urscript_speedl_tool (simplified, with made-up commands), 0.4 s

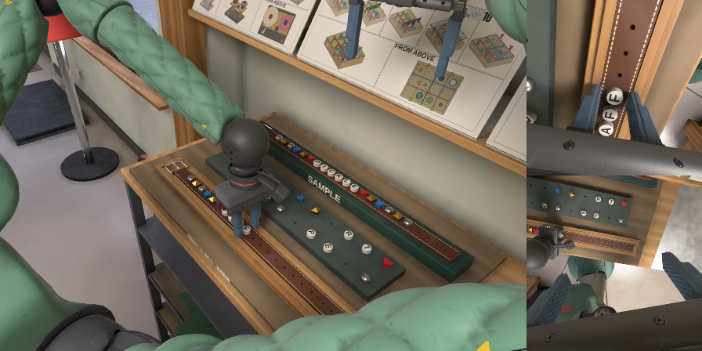R 180 224 573, 0 100 0, 88 0 -47, 110. L -28 635 679, 0 100 0, -79 0 -62, 32. Camera 683, 1 59 80, 100 -1 0

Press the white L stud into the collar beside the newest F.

right: speedl(in_tool([-0.002, -0.001, -0.001, 0.00, 0.00, 0.00]), a=5)
right: rq_move(0)
left: speedl(in_tool([-0.001, 0.003, -0.019, 0.00, 0.00, 0.00]), a=5)
left: rq_move(180)
